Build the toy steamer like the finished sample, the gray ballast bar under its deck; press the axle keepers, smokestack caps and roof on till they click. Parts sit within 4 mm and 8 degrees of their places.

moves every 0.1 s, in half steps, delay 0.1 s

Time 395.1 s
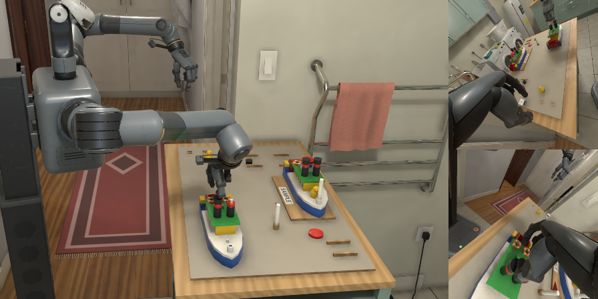C524 R503666550500600501478499598018t517523608i526570609m506543575r487540566e441593480 L469639703499600499422500562020t516478624i526429625m506456575r487460566e364590713

R500506500
R500514500
R500520500
R499522498
R497528499
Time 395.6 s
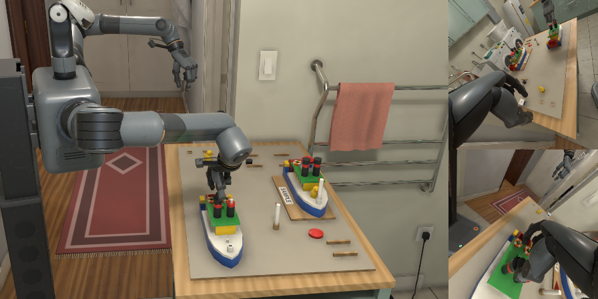C524 R503668550501600501478500598017t518523606i526570609m506543575r487540566e442593480 L468639703499600499422500562020t516478624i526429625m506456575r487460566e364590713

R498534501t500499502
R501536502t500498504
R499536503
R497532504t499496506
R497520504t499496507
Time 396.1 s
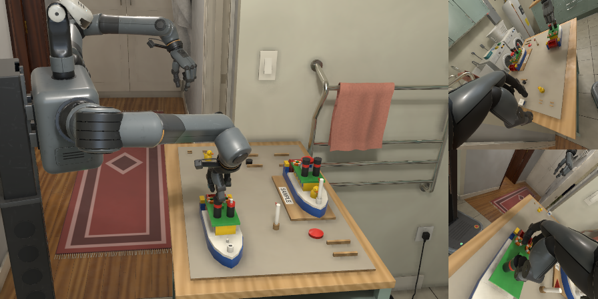C524 R503669549502600499479502598016t518525603i526570609m506543575r487540566e442593480 L468639703500600499422500562020t516478624i526429625m506456575r487460566e364590713

R498506505t499495507
R499490503t499495507
R500478500
R499480498
Rt500501498
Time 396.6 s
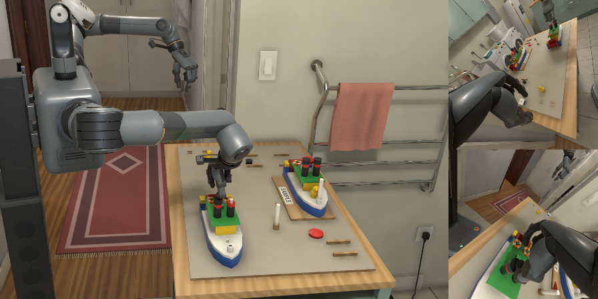C524 R503666550501600500478500598021t517520611i526570609m506543575r487540566e441593480 L469639703499600499421500562020t516478624i526429625m506456575r487460566e364591713

Rt501503497
hold
R502500499t500502498
R502496499
R501494506500502500500
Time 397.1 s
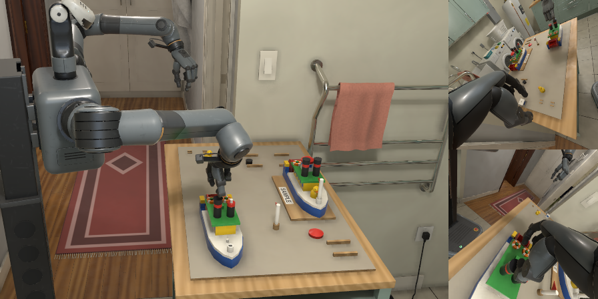C524 R503665550500600501478499598018t517523608i526570609m506543575r487540566e441593480 L469639703499600499422500562020t516478624i526429625m506456575r487460566e364591713

R508502534500514500500
R516514564500526500500t500498500i500501500
R520522581500534500500
R525526590499538498500
R524524593499538498500i500501500
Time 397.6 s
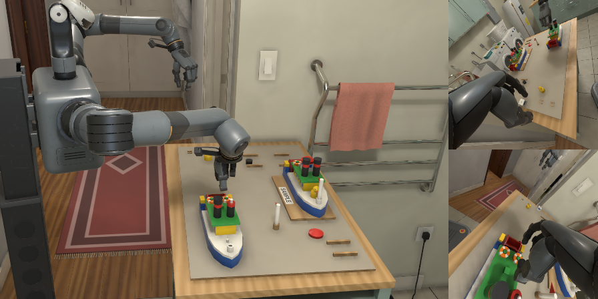C524 R507668564500600500499500600020t517521607i526571609m506543575r487540566e446594482 L469639703499600499422500562020t516478624i526429625m506456575r487460566e364590713

R522522594502538499500
R522524594502538499500e559522529
R522524594501538497500
R521522597501538497500
R520524595501538497500
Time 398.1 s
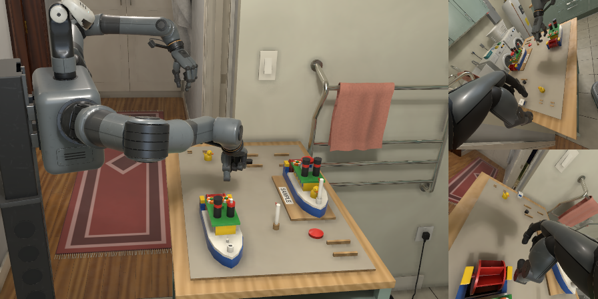C524 R513674590500600499534501594020t517521607i526572609m506543575r487540566e463601489 L469639703499600500422500562020t516478624i526429625m506456575r487460566e364591713

R522524594501538497500
R524524593503538496500
R524524593503540496500
R524524593501540497500
R524524593501538497500
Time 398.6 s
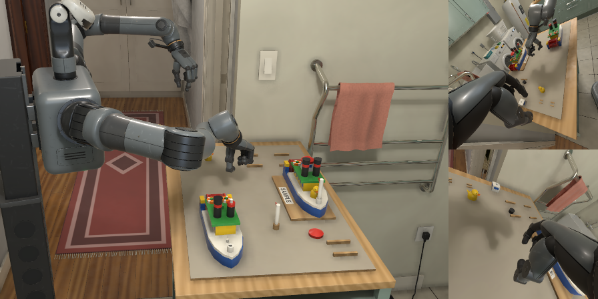C524 R520681615500600500565500576020t517521607i526572609m506543575r487540566e482615507 L469639703499600500422500562020t516478624i526429625m506456575r487460566e364591713

R524524593501538497500
R524524593499538498500e529536613
R524524593499538498500e518530614
R524524593501540497500e508530619
R523524591501540497500e497528620
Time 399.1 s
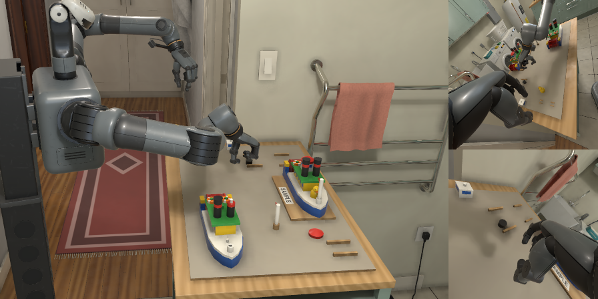C524 R527687641500600499588500548020t517521607i526572609m506543575r487540566e491626536 L469639703499600500422500562020t516478624i526429625m506456575r487460566e364590713

R523522591501538497500e485524623
R522524590501536497500e473522625
R519524575501532497500e465518609
R513524554501524497500
R509512527501512497500
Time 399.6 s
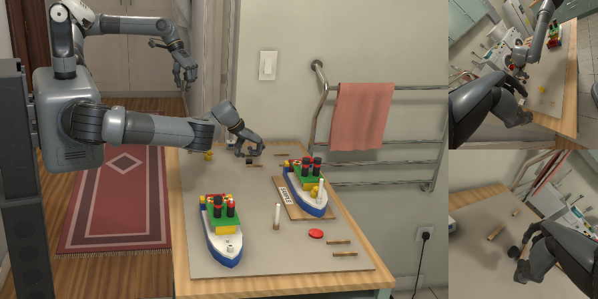C524 R533694664500600499599500517020t517521607i526572609m506543575r487540566e487632569 L469639703499600499422500562020t516478624i526429625m506456575r487460566e364590713

R503504505
hold
hold
hold
hold
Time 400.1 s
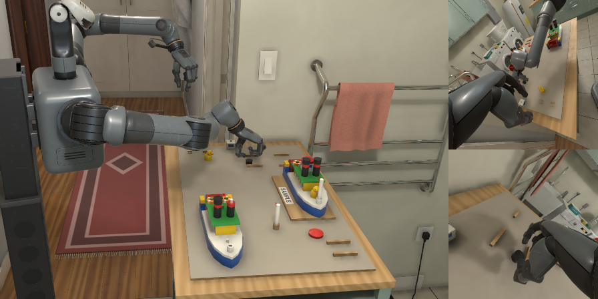C524 R534695666501600500599499514020t517521607i526572609m506543575r487540566e484633574 L469639703499600499422500562020t516478624i526429625m506456575r487460566e364590713

R496512497501502502500
R496524496
R498528496
R499524498
hold
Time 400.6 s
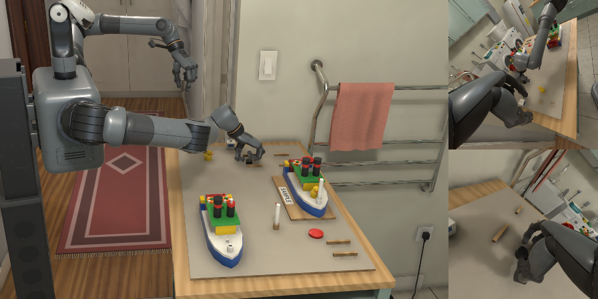C524 R533700665500600500599500513020t517521607i526572609m506543575r487540566e484636574 L469639703499600499422500562020t516478624i526429625m506456575r487460566e364590713

R500504500
hold
Rt500505500i499495500
hold
Ri499495500
Ri499495500
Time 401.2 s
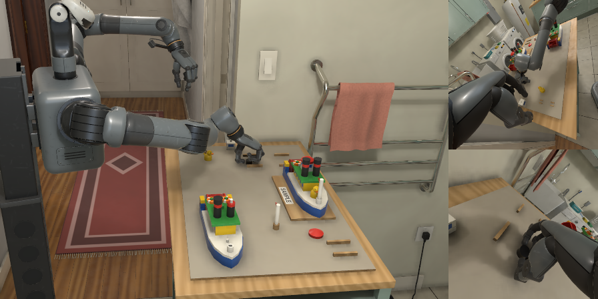C524 R533701665500600500599500513015t517524607i526568609m506543575r487540566e483637575 L469639703499600499422500562020t516478624i526429625m506456575r487460566e364590713

Rt500501500i499495500
Ri500498500
Rt500500499i500499499m500500499
Rt501501499i500499499m500500497r500500497
Rt501503499i500496499
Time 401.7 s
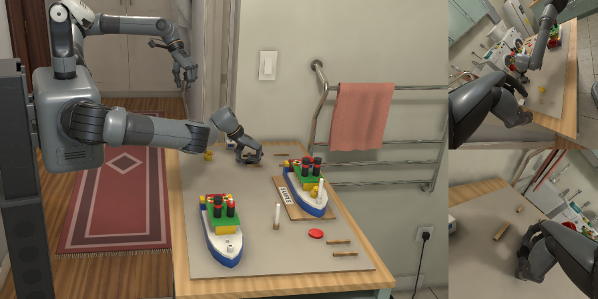C524 R533701665500600500599500513012t517526607i526564609m506543575r487540566e483637575 L469639703499600499422500562020t516478624i526429625m506456575r487460566e364590713

Rm500500497r500500497
Rm500500497r500500497
Rt500503499i500496498m500500497r500500497
Rm500500497r500500497
R500492500m500500497r500501498
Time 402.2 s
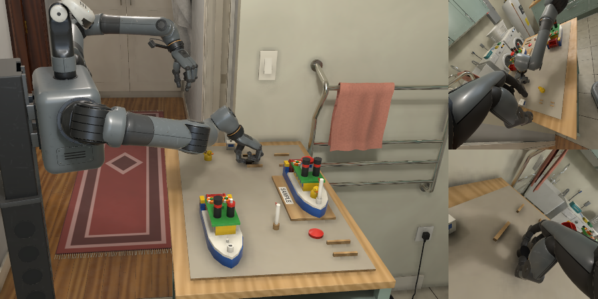C524 R533701665500600500599500513010t518527607i525563609m506543569r487540561e483637575 L469639703499600499422500562020t516478624i526429625m506456575r487460566e364590713

R500480500m500500497r500501498
R496470478500494500500i500495498m500501498
R489470438500484500500m500501498r500501499e539476412
R487470406501476502500t501503499r500501499
R485468394499472503500r500501499
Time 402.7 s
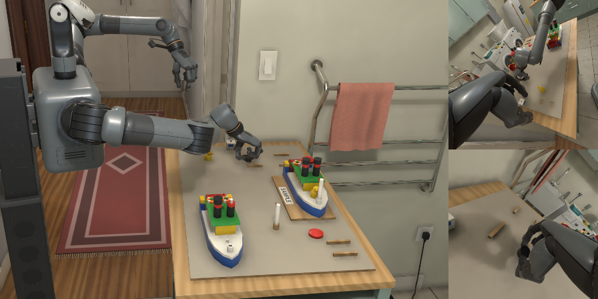C524 R532696660501600500598499519010t517528607i525563609m506544565r487541558e488633565 L469639704499600499422500562020t516478624i526429625m506456575r487460566e364590713

R484466392499472503500t500503499m500500499r500501499
R483466394498472501500r500501499
R482468397498472501500e490464377
R482468395501472502500e479458381
R482466393501470502500e468452382
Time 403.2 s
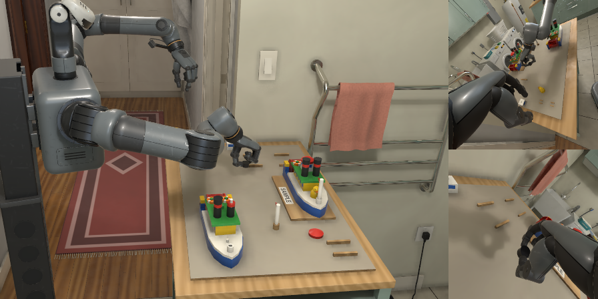C524 R527686631501600500590499544010t517528607i525563609m506545564r486543557e490626530 L469639703499600499422500562020t516478624i526429625m506456575r487460566e364591713

R484468392499470503500 Le500502500
R485466394499472503500
R484464396500472500500
R483468394498472501500
R483466394499472503500
